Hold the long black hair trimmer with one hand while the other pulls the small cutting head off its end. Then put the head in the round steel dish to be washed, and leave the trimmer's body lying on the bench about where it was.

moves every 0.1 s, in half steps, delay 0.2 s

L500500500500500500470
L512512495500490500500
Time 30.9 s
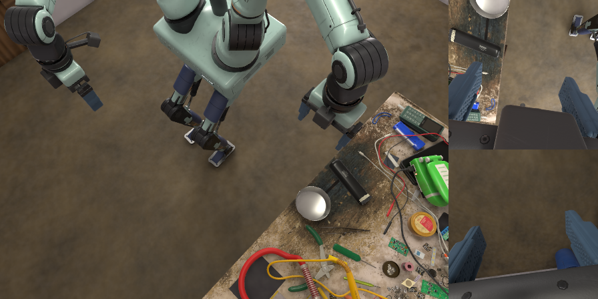C567 R408668365500600500570500429094e417606440 L551660333500600500429500571094e522592402

L528530487500474500500
L547552478500456500500
L561570469500442500500
L571580466500434500500
L577584464500430500500
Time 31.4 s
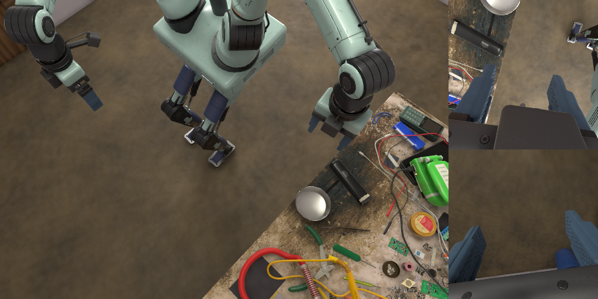C567 R408668365500600499570499429094e417606440 L557667330500600500416500554064e523594395

L577584464500430500500
L577584464499430498500
L577584464499428498500
L575584465499428498500
L571586466500430500500
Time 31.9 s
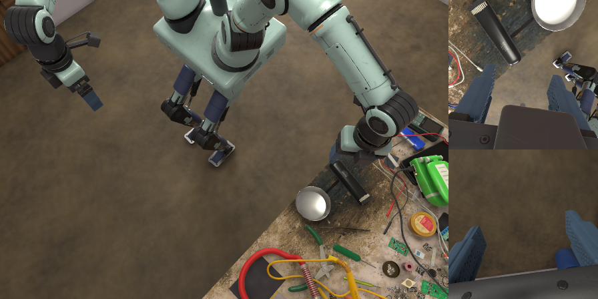C567 R408668365500600499570499429094e417606440 L574685322500600500400500503064e527603375

L563592470500430500500
L547590478500436500500
L528582487499446498500
L513556494499464498500
L503530497
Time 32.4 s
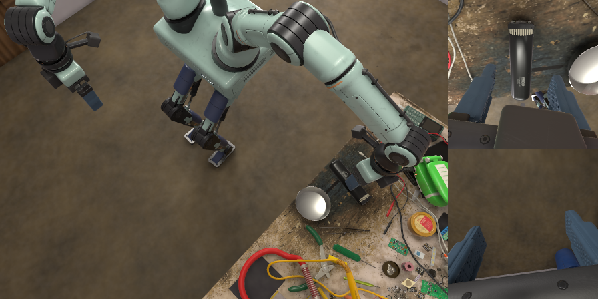C567 R409668365500600500570500429094e417606440 L586705316499600500411500455064e533617360

L500510500500494500500
hold
hold
L500504500
L498528501
L498554501500498500500
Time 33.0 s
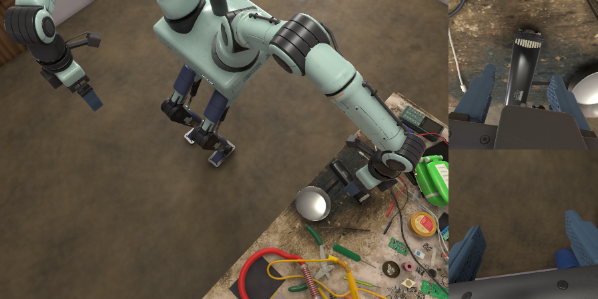C567 R408668365500600500570500429094e417606440 L587708316500600500415500448064e533619358

L497568503
L500562503
L500542503
L500520500
hold
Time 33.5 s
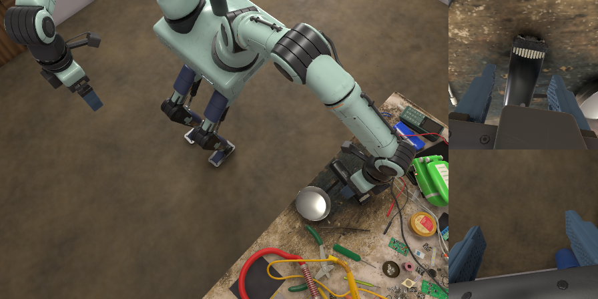C567 R408668365500600500570500429094e417606440 L586718316500600500415500447064e535623356

hold
hold
R500500500500500500460 L500500500500500500460
L500500500500500500460
L500500500500500500460
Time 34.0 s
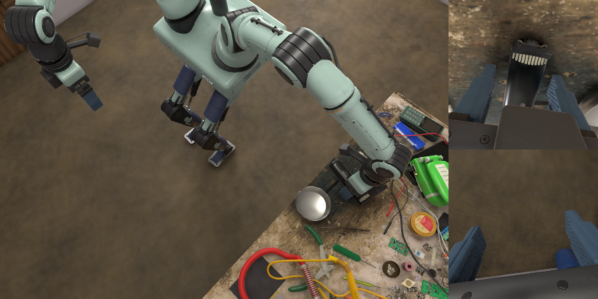C567 R408668365500600500570500429078e417606440 L586721316500600500415500447048e535624355

L500500500500500500490
R506500500502500499500 L500494500500502500490
R531498500507502489500 L498468501499508498490
R565496500514506480500 L495434504497516500500
R603492501521508466500 L485402516496528501500
R633488502527510458500 L472390532496540501500
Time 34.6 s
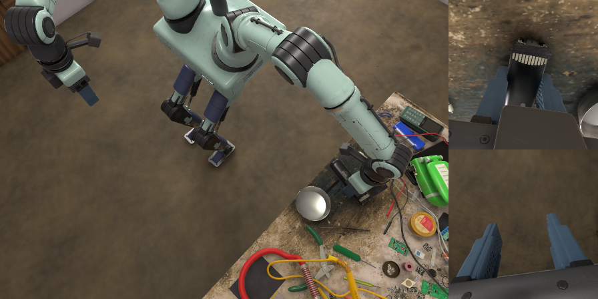C567 R411668365504600502570499428054e418607438 L586718316500600500414500449036e534621357

R652486502531512453500 L453394556494556502500
R659484501532512451500 L437406574491566502500
R659484501534514450500 L425420588490574503500
R657482500532514449500 L420428594490576503500
R657480500532514449500 L416432595491578502500
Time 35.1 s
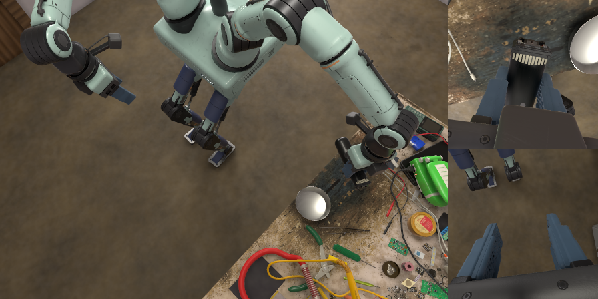C567 R438666365532593518563494423054e421611429 L579698324499600495402498478036e529606371

R656480498532512449500 L414432597491578502500
R656478498532512449500 L416432598491578502500
R655478497532514449500 L417432600491578502500
R655476497532514449500 L416432598491578502500e467486652
R655476497532514449500 L416432598491578502500e469500652
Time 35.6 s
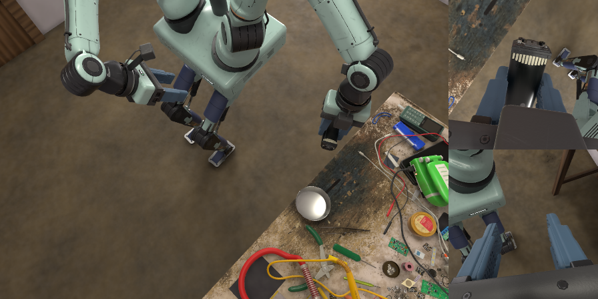C567 R475661365568564535551492415054e427620418 L560681347492599489409497541036e520590409

R651478498532514449500 L417434597491578502500e474514651
R645482500531514453500 L420436594491576502500e484526645
R630494510522510468500 L433446581493564504500e491530618
R612504520 L450458561495548504500
R592512524 L470476536498528501500
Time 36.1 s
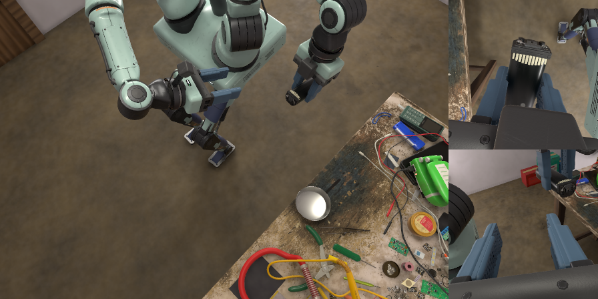C567 R508656365589526539541497409054e432628411 L542667368485598488446502584036e515593441

R573514524
R556514523
R542512519
R527508514499500498500
hold
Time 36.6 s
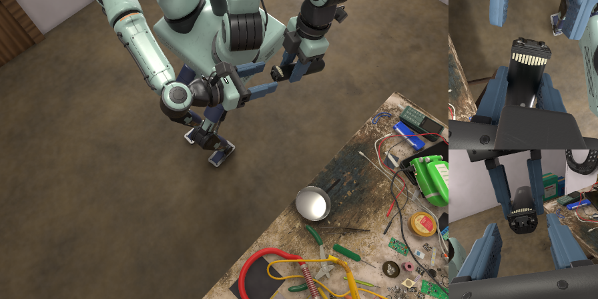C567 R525658369590521538539498408054e437627410 L537663374483598490461503592036e515596447

hold
hold
R499500498500500500472
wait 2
R500500500
hold
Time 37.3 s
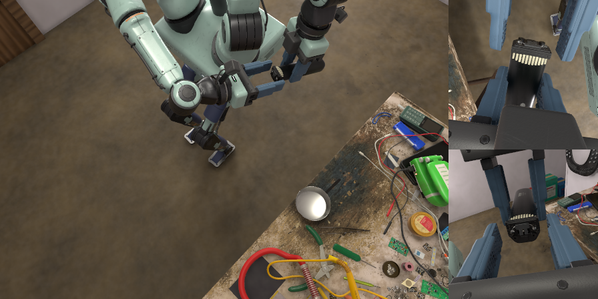C567 R528659371590520538540497408054e438627410 L537663374483598490461503592036e515595447

hold
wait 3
R496498498
R489496496
R479494491
R470492486
